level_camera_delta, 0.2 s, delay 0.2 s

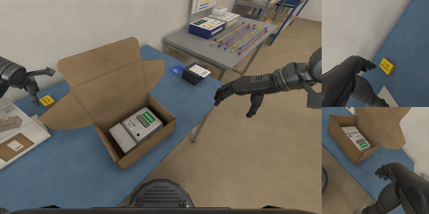R 242 328 259, 0 100 0, -86 0 51, 88, tips 15 -5 124, 21 98 125, 4 98 125, -13 99 122, -28 99 105. L -564 410 390, -26 96 -12, 55 4 -83, 95, tips 15 9 124, 21 -99 126, 4 -103 126, -13 -104 121, -28 -102 104. Base. Head 0 50. Camera 1401, 0 78 62, 100 0 0

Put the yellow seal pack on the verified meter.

R500500501500500500499t500500500i500500500m500500500r500500500 L445546562500471501501t500500500i500496498m500500500r500500500l500500500 B500500500
